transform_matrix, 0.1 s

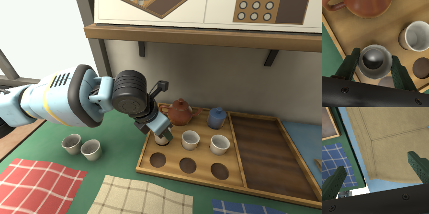R 383 -484 1026, 0 0 -100, 0 -100 0, 110. L 537 74 842, 33 -27 -90, -63 -78 1, 54. Base. Head 12 40. Camera 231 17 1205, 75 15 -64, 20 -98 0
right matrix: 1.000 0.001 0.001 0.383 0.001 -1.000 0.000 -0.484 0.001 0.000 -1.000 1.026; gripper: 0.110
left matrix: 0.705 -0.628 0.330 0.537 -0.565 -0.778 -0.274 0.074 0.429 0.007 -0.903 0.842; gripper: 0.054
base: 0.000 0.000 0.000
head: 0.201 0.700

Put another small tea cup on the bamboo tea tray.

left matrix: 0.705 -0.628 0.330 0.538 -0.565 -0.778 -0.274 0.073 0.429 0.007 -0.903 0.839; gripper: 0.051
